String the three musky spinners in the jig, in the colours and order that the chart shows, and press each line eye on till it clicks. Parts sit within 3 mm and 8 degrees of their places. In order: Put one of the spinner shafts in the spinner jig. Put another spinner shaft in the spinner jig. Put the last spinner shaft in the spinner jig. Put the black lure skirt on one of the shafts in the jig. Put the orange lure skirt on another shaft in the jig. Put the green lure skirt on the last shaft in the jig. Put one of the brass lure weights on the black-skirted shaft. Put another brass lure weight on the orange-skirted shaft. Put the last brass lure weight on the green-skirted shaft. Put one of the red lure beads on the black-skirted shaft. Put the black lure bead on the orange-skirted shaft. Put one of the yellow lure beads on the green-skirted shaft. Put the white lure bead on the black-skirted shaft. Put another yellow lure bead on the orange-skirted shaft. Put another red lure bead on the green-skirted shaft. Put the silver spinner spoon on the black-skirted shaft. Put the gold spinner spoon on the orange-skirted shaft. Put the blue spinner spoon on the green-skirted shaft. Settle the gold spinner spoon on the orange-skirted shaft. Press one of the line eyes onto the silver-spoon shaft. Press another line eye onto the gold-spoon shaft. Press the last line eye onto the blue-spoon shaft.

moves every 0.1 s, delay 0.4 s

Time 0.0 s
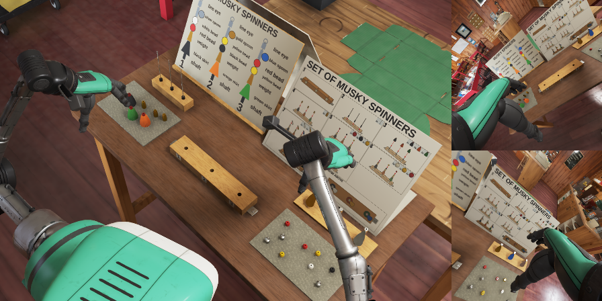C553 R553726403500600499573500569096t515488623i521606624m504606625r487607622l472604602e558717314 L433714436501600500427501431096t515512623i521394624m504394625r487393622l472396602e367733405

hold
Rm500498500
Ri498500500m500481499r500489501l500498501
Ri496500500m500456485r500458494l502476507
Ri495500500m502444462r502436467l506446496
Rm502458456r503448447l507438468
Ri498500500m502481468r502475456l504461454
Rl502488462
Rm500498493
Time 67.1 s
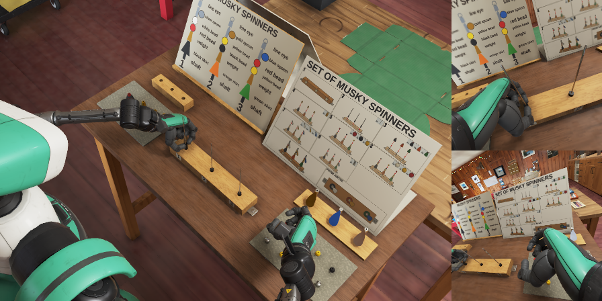C553 R532757393452558566581500558011t518528606i518565607m506543574r490540566l478539560e499706275 L474785468531593478434504425001t517466607i519444608m507456567r490458559l479460554e357748458

Lt500501500i500499500m500500499r500500499
Lt499502500m500500499r500500499
Lt500503501i500498500
Lt500504501i500497500
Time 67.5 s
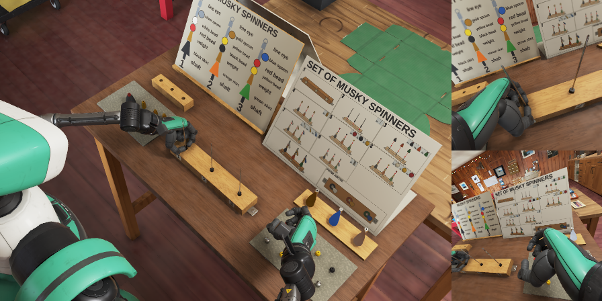C553 R532757393452558566581500558011t518528606i518565607m506543574r490540566l478539560e499706275 L474788468531593478434504425001t517466607i519444608m507456567r490458560l479460554e357749457

Lt499507502i499493500m500500502r500500501l500500501
Lt499508502m500500504r500501503l500500502
Lt499507501m499500506r500502503l500500503
Lm499500505r500502503
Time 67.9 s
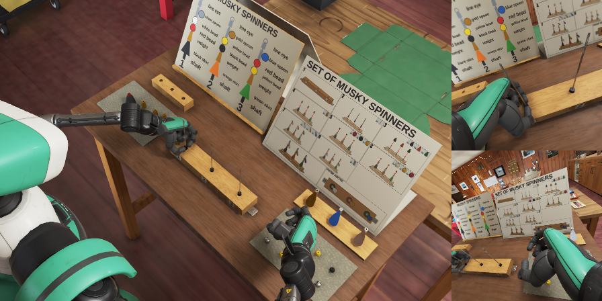C553 R532757393452558566581500558011t518528606i518565607m506543574r490540566l478539560e499706275 L474788468531593478434504425002t518467606i519442608m507456566r490458559l479460554e357749457

Lr500501503
Lm500500502l500500502
Lt499502500
Lr500499501
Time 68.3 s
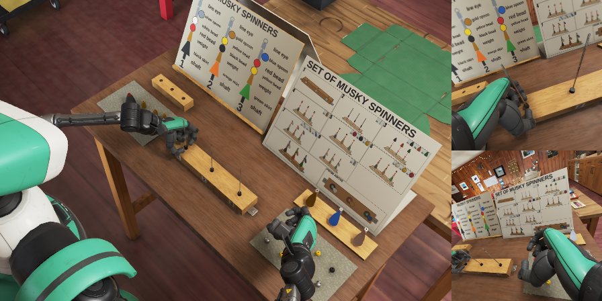C553 R532757393452558566581500558011t518528606i518565607m506543574r490540566l478539560e499706275 L474788468531593478434504425011t518472606i518436608m507457570r490459562l479460556e357749457

Lt499501500r500499501l500501501
L500500500t499501501
L498496501
L495490503501500500500t499500501l501500500
L491482507t500499501
L488476508t501497500
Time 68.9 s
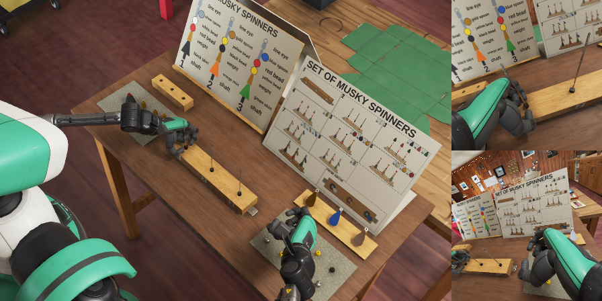C553 R532757393452558566581500558011t518528606i518565607m506543574r490540566l478539560e499706275 L474788468531593478434504425013t518474605i518435608m506457574r490460565l478461559e357749457

L490478507
L493485505
L496493503t500499500
Lt500499500
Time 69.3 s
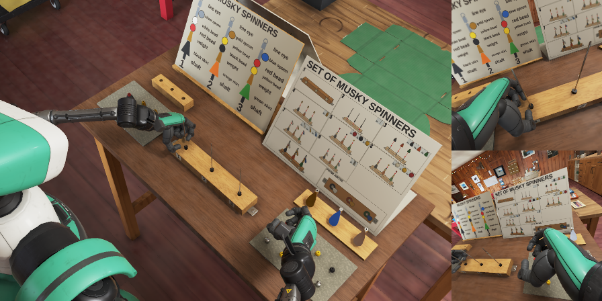C553 R532757393452558566581500558011t518528606i518565607m506543574r490540566l478539560e499706275 L471783470531593479434505425012t517473607i518435608m506457574r490460566l479461559e355747458

hold
hold
Lt500501501i499499502
Lt501507509i498491511
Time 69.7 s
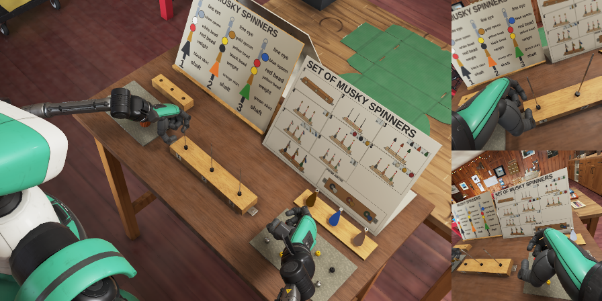C553 R532757393452558566581500558011t518528606i518565607m506543574r490540566l478539560e499706275 L468778472531593479434505425010t518471607i518435608m506457574r490460566l479461559e352744460

Lt501521517i497476517
Lt500531516i498467513
Lt499530509i500473505
Lt498521501
Lt497511498i500493498
Lt498506498
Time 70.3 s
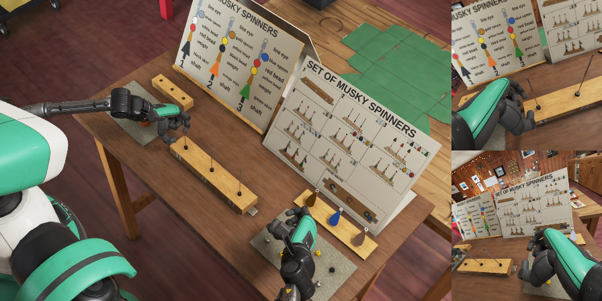C553 R532757393452558566581500558011t518528606i518565607m506543574r490540566l478539560e499706275 L468778472531593479434505425022t518478616i515425620m506457574r490460566l479461559e352744460

Li500497499
hold
hold
hold
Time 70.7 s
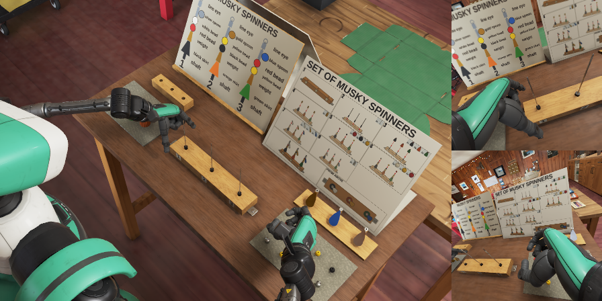C553 R532757393452558566581500558011t518528606i518565607m506543574r490540566l478539560e499706275 L468778472531593479434505425067t517509624i515397625m506457574r490460566l479461559e352744460

hold
L495500505t500489502i500505502
L490500510500499500500t500484502i500511502
L483500517499498500500t500484501i500511501
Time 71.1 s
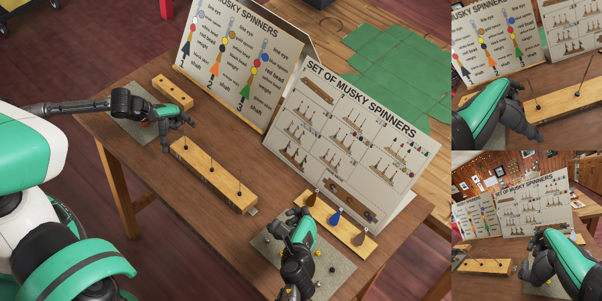C553 R532757393452558566581500558011t518528606i518565607m506543574r490540566l478539560e499706275 L468778472531593479434505425072t515513623i515394624m506457574r490460566l479461559e352744460

L478500523499498500500t500489500i500512500
L473499528499497501500t500490500i500511500
L470500530500497501500t500488500i500512500
L469500531500497501500t500487500i500512500e476478503
L469501532499496501500t500489500i500511500e478477503
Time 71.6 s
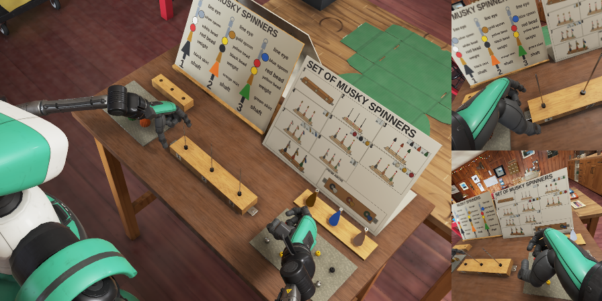C553 R532757393452558566581500558011t518528606i518565607m506543574r490540566l478539560e499706275 L465778475531593479435504424053t516498625i515405626m506457574r490460566l479461559e349742460

L469501533499496501500t500501500i500502500
L469500532499496501500t500496499i500506499m500500499r500500499l500500499
L468500532499497501500t500499500i500504500m500500501r500500501l500500501
L468501532499497501500t500496500
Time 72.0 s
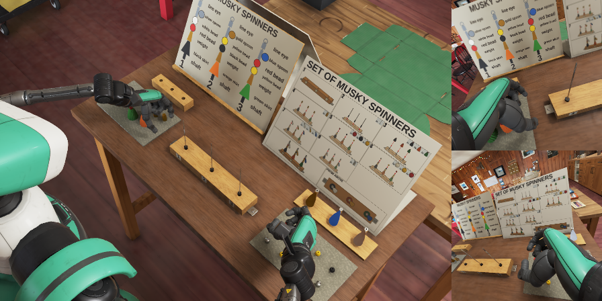C553 R532757393452558566581500558011t518528606i518565607m506543574r490540566l478539560e499706275 L453778488531593480438504422032t516485625i515419625m506457574r490460566l479461559e339735462

L469501532500497500500t500498500i500502500m500500501r500500501l500500501
L470501531500497500500t500492499i501508499m500500498r500500498l500500498
L472500529500497501500t500498500i500502500m500499500r500500499l500500499
L475500525499497501500t499501500i499499500
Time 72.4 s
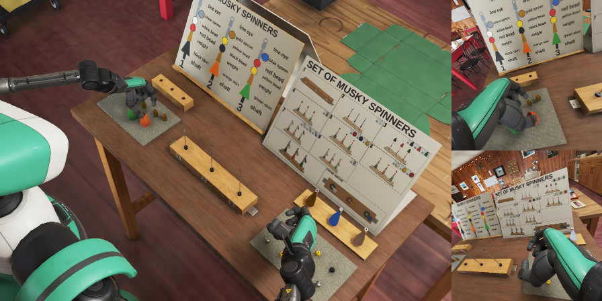C553 R532757393452558566581500558011t518528606i518565607m506543574r490540566l478539560e498706275 L441778501530593480442501418023t516480624i515426625m506457574r490460565l479461559e332726462

L480502519499497501500m500500501r500500501l500500501
L486501514
L493500508
hold
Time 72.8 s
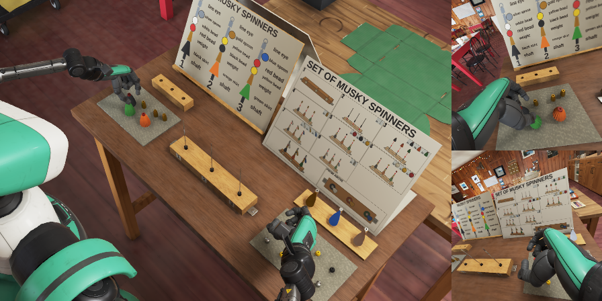C553 R532757393452558566581500558011t518528606i518565607m506543574r490540566l478539560e498706275 L429778514531593481446501416015t516475624i516432625m506457573r490460565l479461559e328720461

hold
hold
L503505498
L505511496
